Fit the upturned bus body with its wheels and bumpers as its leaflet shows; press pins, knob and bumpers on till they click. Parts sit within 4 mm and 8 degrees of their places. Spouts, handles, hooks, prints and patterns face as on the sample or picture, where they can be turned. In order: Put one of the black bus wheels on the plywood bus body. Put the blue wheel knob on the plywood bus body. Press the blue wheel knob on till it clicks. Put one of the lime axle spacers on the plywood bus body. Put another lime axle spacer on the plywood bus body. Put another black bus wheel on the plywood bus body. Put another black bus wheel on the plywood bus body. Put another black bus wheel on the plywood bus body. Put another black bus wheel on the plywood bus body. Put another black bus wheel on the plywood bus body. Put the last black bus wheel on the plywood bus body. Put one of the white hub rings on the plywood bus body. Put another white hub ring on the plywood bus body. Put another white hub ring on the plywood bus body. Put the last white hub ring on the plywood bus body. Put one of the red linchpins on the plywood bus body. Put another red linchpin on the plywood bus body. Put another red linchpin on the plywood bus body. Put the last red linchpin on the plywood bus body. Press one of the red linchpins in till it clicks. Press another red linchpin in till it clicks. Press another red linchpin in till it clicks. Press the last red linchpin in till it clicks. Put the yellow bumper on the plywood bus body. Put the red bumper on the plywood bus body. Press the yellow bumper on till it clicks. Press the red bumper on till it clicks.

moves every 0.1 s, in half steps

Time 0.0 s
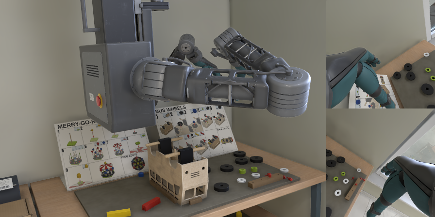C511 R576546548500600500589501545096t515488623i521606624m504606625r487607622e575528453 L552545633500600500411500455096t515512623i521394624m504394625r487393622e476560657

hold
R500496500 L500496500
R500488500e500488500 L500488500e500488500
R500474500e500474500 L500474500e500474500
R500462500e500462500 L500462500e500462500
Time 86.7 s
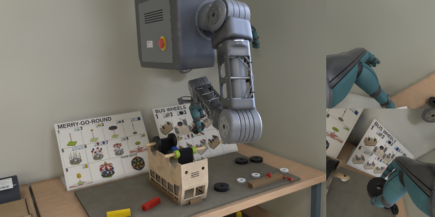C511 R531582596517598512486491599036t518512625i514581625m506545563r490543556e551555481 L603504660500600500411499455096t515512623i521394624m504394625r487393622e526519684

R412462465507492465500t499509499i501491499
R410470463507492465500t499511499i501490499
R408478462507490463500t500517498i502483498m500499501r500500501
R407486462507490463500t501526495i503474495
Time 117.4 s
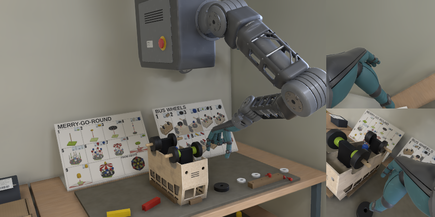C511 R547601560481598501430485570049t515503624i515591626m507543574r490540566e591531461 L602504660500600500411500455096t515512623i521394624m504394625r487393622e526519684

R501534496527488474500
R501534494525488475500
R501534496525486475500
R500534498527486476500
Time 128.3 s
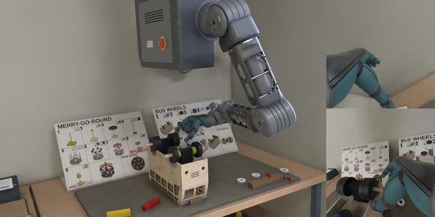C511 R515591592428566476456483588047t515505624i515589625m507544574r490540566e581554496 L602504660500600500411500455096t515512623i521394624m504394625r487393622e526519684

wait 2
Rt500496500i500505500
Rt500490500i500511500
Rt500486499i500514498
Rt500487499i500511498
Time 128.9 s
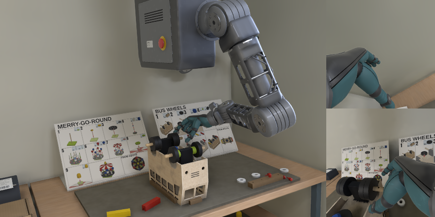C511 R515591592428566476456483588061t515496624i515600625m507544574r490540566e581554496 L602504660500600500411500455096t515512623i521394624m504394625r487393622e526519684

hold
hold
hold
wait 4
R540510498498508493500t500515501i500484501
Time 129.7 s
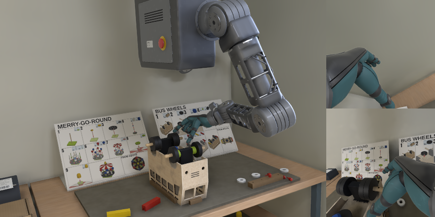C511 R515591592428566476456483588072t515488623i515606624m507544574r490540566e581554496 L602504660500600500411500455096t515512623i521394624m504394625r487393622e526519684

R580520494498518485500t500516500i500483499
R601534484497526479500t500514498i500485496
R590542478495528478500t500509493i500487484
R579548475496528476500t501511486i501490485
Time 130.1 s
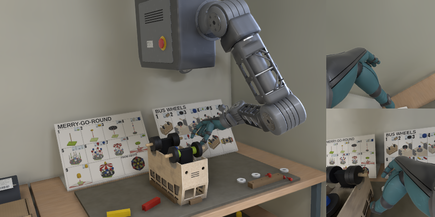C511 R532597589434574485468490594044t515505622i515585620m507544574r490540566e585550487 L603504660500600500411500455096t515512623i521394624m504394625r487393622e526519684

R575550474496530474500t501510485i500497492
R571550473496530474500t500505491i500499496
R567548474496530476500t499502498i500499499
R564550475496528476500t500506500i501492497m500500499r500500498
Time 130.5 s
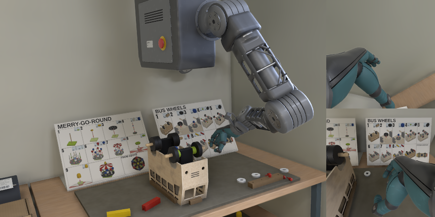C511 R547608584446584496488497599032t515515609i516579609m507544574r490540566e585546477 L602504660500600500411500455096t515512623i521394624m504394625r487393622e526519684

R564552475496528474500t500503499i500498500m499500500r500500499
R567556474496528474500t501508498i501493499m500500498r500500498
R569558472496530474500t501498498i500503499m500500501r500500501
R569566472496528476500i500503499
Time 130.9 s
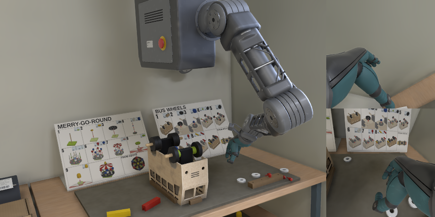C511 R562620579461592503508501600023t516521607i517573608m506544573r490540564e581544470 L602504660500600500411500455096t515512623i521394624m504394625r487393622e526519684

R564570475497526479500
R548562483498520483500
R527544490499512489500
R511524497500506494500
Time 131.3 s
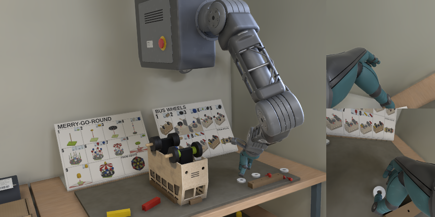C511 R572632576473596506522501598029t516517607i516578607m506544574r490540566e575545469 L602504660500600500411500455096t515512623i521394624m504394625r487393622e526519684

hold
hold
R498500500
R500502500
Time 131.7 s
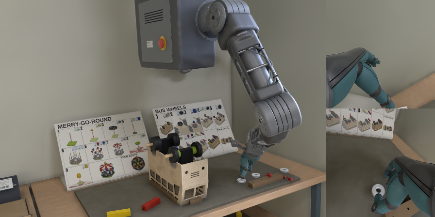C511 R572633576474596506523500597029t516516607i516578607m506544574r490540566e574546469 L602504660500600500411500455096t515512623i521394624m504394625r487393622e526519684

R500512500
R500524500
R498530501
R500530500
